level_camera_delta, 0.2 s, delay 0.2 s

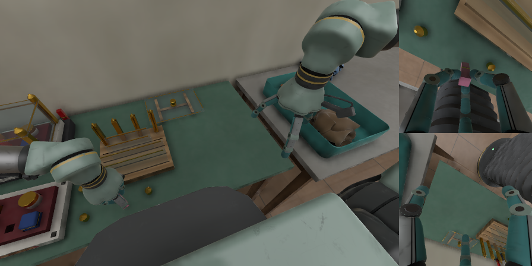R 224 361 302, 0 100 0, -94 0 -34, 142, tips 0 -82 147, 71 41 147, -71 41 147. L -248 539 170, 0 100 0, 14 0 99, 19, tips 0 18 146, 15 -9 146, -15 -9 146. Base. Camera 635, 0 79 62, 100 0 0

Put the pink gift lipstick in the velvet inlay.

R500500500t500500500i500500500m500500500 L439484485500506500485t500490496i489507495m512506494 B500500500
